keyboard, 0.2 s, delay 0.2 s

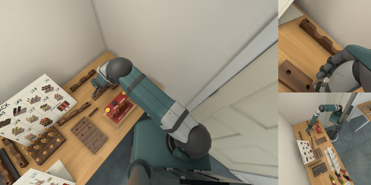R -319 857 464, 0 100 0, -75 0 66, 8, tips 16 34 123, 23 54 124, 6 59 125. Base. Head 4 64. Camera 929, 0 90 44, 100 0 0

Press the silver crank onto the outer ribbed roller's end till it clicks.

> d6 r30 s5 x8
